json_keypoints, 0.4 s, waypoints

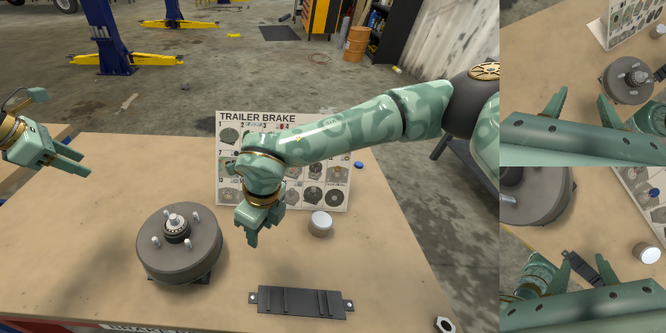R 403 -98 979, -1 -1 -100, 68 -73 0, 47. L 594 274 1081, 25 -44 -86, -88 -47 -1, 56. Base. Head -12 42. Camera 133 -17 1425, 73 -15 -67, -21 -98 0
{"right": {"points": [403.6, -96.8, 1098.8, 380.3, -73.0, 978.8, 425.6, -122.1, 978.9]}, "left": {"points": [563.8, 326.8, 1184.3, 560.1, 255.8, 1080.5, 627.0, 291.5, 1081.4]}, "base": [0.0, 0.0, 0.000], "head": [-0.208, 0.735]}

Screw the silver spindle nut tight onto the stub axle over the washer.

{"right": {"points": [336.5, -225.8, 1060.5, 308.5, -206.2, 940.8, 360.8, -247.7, 940.4]}, "left": {"points": [563.8, 327.2, 1184.2, 560.1, 256.2, 1080.3, 627.0, 292.0, 1081.3]}, "head": [-0.207, 0.735]}
